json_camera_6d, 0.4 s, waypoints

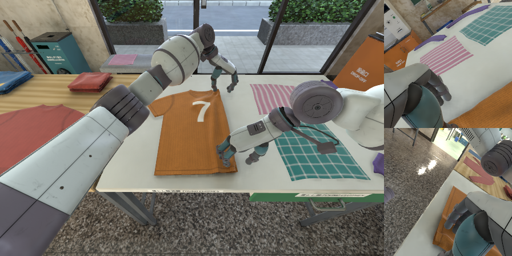R 150 104 478, 0 66 75, -100 0 0, 50, tips 21 22 154, 30 93 155, 6 93 154. L 155 -202 754, 0 67 74, -100 -1 1, 50, tips 22 -23 153, 30 -93 154, 6 -93 155. Base. Head 0 48. Camera 1274, 0 -67 -74
{"right": {"position": [0.150, 0.104, 0.478], "rotation": [-0.002, 0.747, -0.665, -1.000, -0.004, -0.002], "gripper": 0.050, "thumb": [0.021, 0.022, 0.154], "index": [0.030, 0.093, 0.155], "middle": [0.006, 0.093, 0.154]}, "left": {"position": [0.155, -0.202, 0.754], "rotation": [-0.011, 0.743, -0.669, -1.000, -0.008, 0.008], "gripper": 0.050, "thumb": [0.022, -0.023, 0.153], "index": [0.030, -0.093, 0.154], "middle": [0.006, -0.093, 0.155]}, "base": [0.000, 0.000, 0.000], "head": [0.003, 0.838]}

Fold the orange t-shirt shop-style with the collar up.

{"right": {"position": [0.145, 0.077, 0.447], "rotation": [-0.002, 0.746, -0.666, -1.000, -0.003, -0.001], "gripper": 0.051, "thumb": [0.021, 0.023, 0.154], "index": [0.030, 0.093, 0.155], "middle": [0.006, 0.094, 0.155]}, "left": {"position": [0.150, -0.229, 0.724], "rotation": [-0.011, 0.743, -0.669, -1.000, -0.009, 0.007], "gripper": 0.050, "thumb": [0.021, -0.022, 0.153], "index": [0.030, -0.093, 0.154], "middle": [0.006, -0.094, 0.154]}, "base": [0.000, 0.000, 0.000], "head": [0.003, 0.838]}
